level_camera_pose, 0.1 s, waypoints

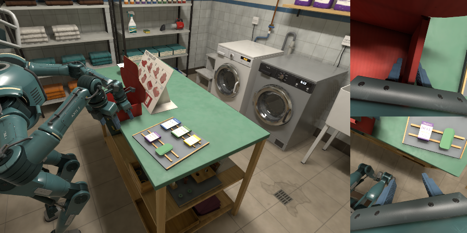R -247 507 663, 12 96 25, 93 -2 -37, 64. L -238 677 973, 26 95 16, 56 -2 -83, 32. Base. Camera 697, 2 57 82, 100 -4 0
R438627416512596525593498463064 L440669493526595516556498417032 B500500500

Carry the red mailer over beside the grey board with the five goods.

R438627416512596526593498464077 L440671493526595516556499417040
